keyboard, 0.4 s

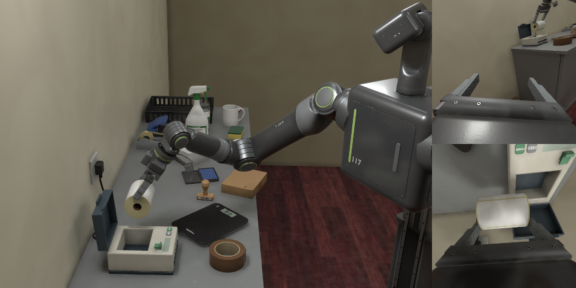R -224 752 1429, -55 83 2, -3 0 -100, 104. L 205 892 734, -87 7 50, 49 30 82, 110. Camera 950, 0 39 92, 100 -1 0

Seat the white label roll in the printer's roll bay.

R> a2 f11 s81 x5
